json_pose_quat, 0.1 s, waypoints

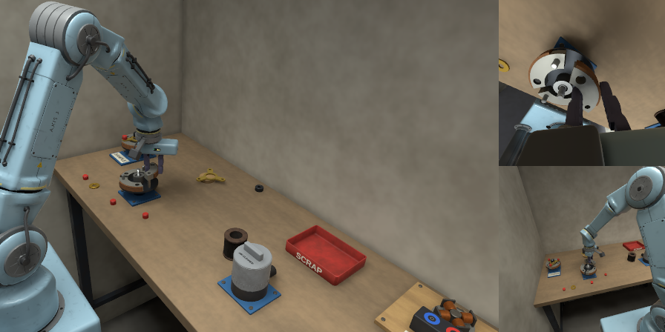R 461 186 90, 0 -1 -100, 78 -62 0, 24. Camera -22 -714 633, 62 64 -46, 75 -66 9
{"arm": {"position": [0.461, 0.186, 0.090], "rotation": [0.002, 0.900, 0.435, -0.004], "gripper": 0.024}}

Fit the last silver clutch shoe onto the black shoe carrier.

{"arm": {"position": [0.461, 0.185, 0.085], "rotation": [0.002, 0.900, 0.436, -0.003], "gripper": 0.000}}
